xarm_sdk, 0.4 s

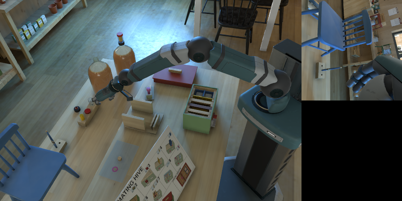R 599 -545 1075, -8 -47 -88, 97 -23 4, 44, tips 15 17 125, 21 76 126, 4 77 125. Base. Camera 852 394 2065, -33 -59 -74, -82 56 -8
arm.set_servo_cartesian([598.8, -545.4, 1075.1, 177.3, 28.3, 75.2])
arm.set_gripper_position(391)
arm.move_thumb(15.1, 17.2, 124.5)
arm.move_index(21.1, 76.2, 125.5)
arm.move_middle(4.0, 76.6, 125.3)
base.move(0.0, 0.0, 0.0)

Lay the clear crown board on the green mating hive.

arm.set_servo_cartesian([621.2, -499.9, 1025.6, 176.3, 20.7, 70.5])
arm.move_thumb(15.2, 17.7, 124.5)
arm.move_index(21.0, 76.7, 125.5)
arm.move_middle(4.0, 76.2, 125.3)
